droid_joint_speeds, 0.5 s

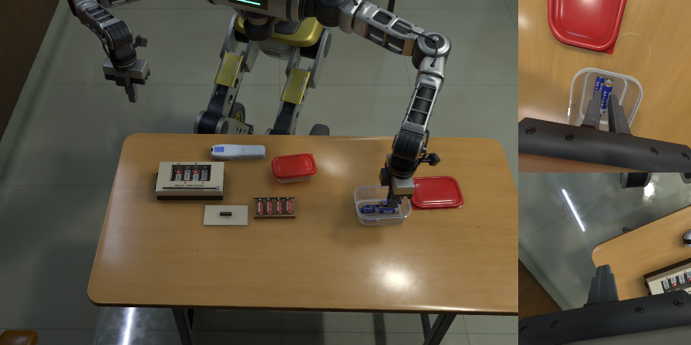R joints 79 57 -71 115 88 -101 48, 399 -235 677, 0 0 -100, -16 99 0, 0. L joints 73 78 -84 80 88 -79 -64, 413 520 575, 0 0 -100, 91 41 0, 13. Torso joints 107. Base. Camera 1350 530 1755, -59 -24 -77, -36 93 -1

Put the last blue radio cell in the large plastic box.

[0.00, 0.00, 0.00, 0.00, 0.00, 0.00, 0.00, 1.00, -0.09, -0.04, -0.03, -0.05, 0.01, 0.12, -0.01, 0.75, 0.000, 0.000, 0.000, 0.000]
